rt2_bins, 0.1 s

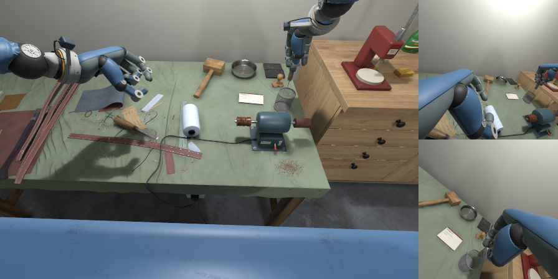R 875 -313 261, 2 -12 -99, 100 1 2, 6, tips 27 58 198, 37 90 200, 7 91 199, -22 85 194. L 670 233 291, 0 -71 -71, -100 0 0, 26, tips 29 -39 176, 30 -111 179, 11 -70 119, -18 -64 106. Camera 97 5 740, 61 2 -79, 3 -100 0

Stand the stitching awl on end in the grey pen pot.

0 132 125 122 128 128 128 255 128 128 128 128 128 128 128 128 128 128 128 128 128 128 128 128 128 128 213 128 128 128 128 128 128 128 128 128 128 128 128
